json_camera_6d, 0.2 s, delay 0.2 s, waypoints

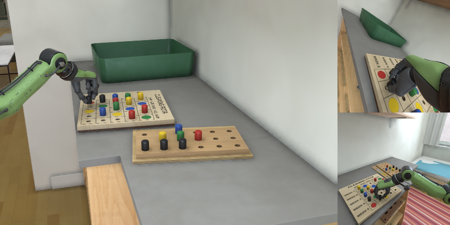R -288 -53 1403, 14 85 51, 55 -50 67, 15, tips 15 32 124, 24 61 125, 7 62 125, -10 42 56. Base. Camera 1299, -1 -94 -35
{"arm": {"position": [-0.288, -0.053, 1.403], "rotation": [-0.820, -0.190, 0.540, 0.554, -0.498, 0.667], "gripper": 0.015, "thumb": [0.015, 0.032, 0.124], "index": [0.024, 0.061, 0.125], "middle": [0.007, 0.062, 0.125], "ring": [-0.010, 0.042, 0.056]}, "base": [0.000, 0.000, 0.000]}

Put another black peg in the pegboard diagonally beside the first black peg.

{"arm": {"position": [-0.289, -0.048, 1.405], "rotation": [-0.819, -0.188, 0.541, 0.555, -0.494, 0.669], "gripper": 0.001, "thumb": [0.016, 0.041, 0.122], "index": [0.022, 0.056, 0.124], "middle": [0.006, 0.057, 0.124], "ring": [-0.010, 0.042, 0.056]}, "base": [0.000, 0.000, -0.001]}
